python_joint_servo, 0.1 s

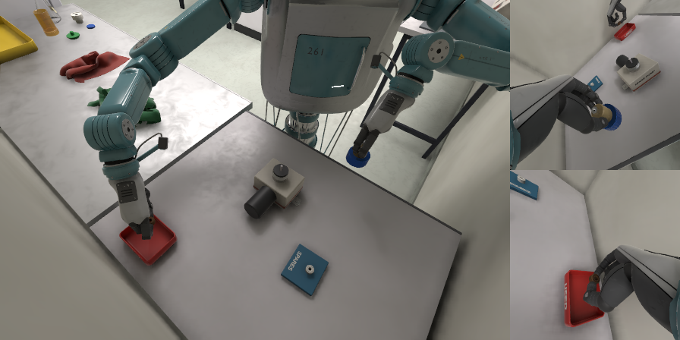R joints 54 54 -38 70 71 -58 -14, 602 -436 75, 0 1 -100, 96 27 0, 5, tips 18 32 107, 18 60 108, 6 45 63. L joints 84 38 -78 130 53 -79 56, 424 57 175, 0 0 -100, -82 57 0, 25, tips 16 -26 124, 24 -66 126, 7 -67 125. Torso joints 285. Base. Camera 855 -209 622, -61 1 -79, -2 100 3
right.servo_j([0.942, 0.934, -0.655, 1.219, 1.238, -1.009, -0.246])
right.gripper.move(0.005)
right.move_thumb(0.018, 0.032, 0.107)
right.move_index(0.018, 0.060, 0.108)
right.move_middle(0.006, 0.045, 0.063)
left.servo_j([1.467, 0.662, -1.356, 2.270, 0.930, -1.374, 0.978])
left.gripper.move(0.025)
left.move_thumb(0.016, -0.026, 0.124)
left.move_index(0.024, -0.066, 0.126)
left.move_middle(0.007, -0.067, 0.125)
torso.move(0.285)
base.move(0.000, 0.000, 0.000)

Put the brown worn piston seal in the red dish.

right.servo_j([0.957, 0.875, -0.651, 1.049, 1.266, -0.962, -0.388])
right.gripper.move(0.000)
right.move_thumb(0.018, 0.036, 0.105)
right.move_index(0.019, 0.055, 0.105)
right.move_middle(0.006, 0.045, 0.064)
left.servo_j([1.467, 0.662, -1.355, 2.271, 0.931, -1.374, 0.978])
left.gripper.move(0.010)
left.move_thumb(0.016, -0.036, 0.121)
left.move_index(0.023, -0.059, 0.124)
left.move_middle(0.006, -0.062, 0.123)
base.move(0.000, 0.000, 0.001)
